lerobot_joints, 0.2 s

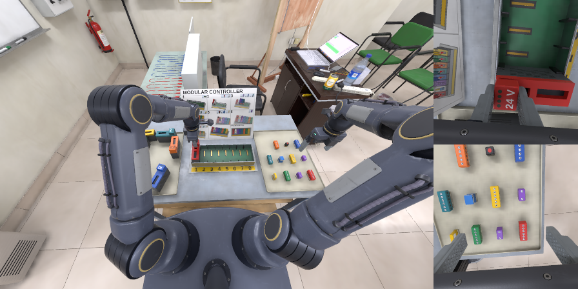R joints 24 18 -9 93 -16 59 -25, 399 -466 180, 0 0 -100, 0 -100 0, 110. L joints -24 48 -14 89 -12 50 112, 513 93 102, 0 0 -100, -100 1 0, 29. Torso joints 527. Base. Head -2 54. Camera 45 -4 731, 58 -2 -81, -4 -100 0
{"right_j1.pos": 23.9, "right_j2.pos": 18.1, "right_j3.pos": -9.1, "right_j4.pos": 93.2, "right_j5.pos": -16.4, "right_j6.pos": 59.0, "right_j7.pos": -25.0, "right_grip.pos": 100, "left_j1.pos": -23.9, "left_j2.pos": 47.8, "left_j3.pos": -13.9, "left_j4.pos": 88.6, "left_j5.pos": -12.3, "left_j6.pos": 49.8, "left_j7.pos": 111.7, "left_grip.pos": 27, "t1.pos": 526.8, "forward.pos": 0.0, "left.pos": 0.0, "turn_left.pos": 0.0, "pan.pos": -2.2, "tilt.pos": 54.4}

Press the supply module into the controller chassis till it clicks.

{"right_j1.pos": 23.9, "right_j2.pos": 18.2, "right_j3.pos": -9.0, "right_j4.pos": 92.9, "right_j5.pos": -16.5, "right_j6.pos": 59.2, "right_j7.pos": -25.0, "right_grip.pos": 100, "left_j1.pos": -23.7, "left_j2.pos": 49.0, "left_j3.pos": -14.2, "left_j4.pos": 89.6, "left_j5.pos": -12.6, "left_j6.pos": 46.8, "left_j7.pos": 112.0, "left_grip.pos": 0, "t1.pos": 526.1, "forward.pos": 0.0, "left.pos": 0.0, "turn_left.pos": 0.0, "pan.pos": -2.2, "tilt.pos": 54.4}
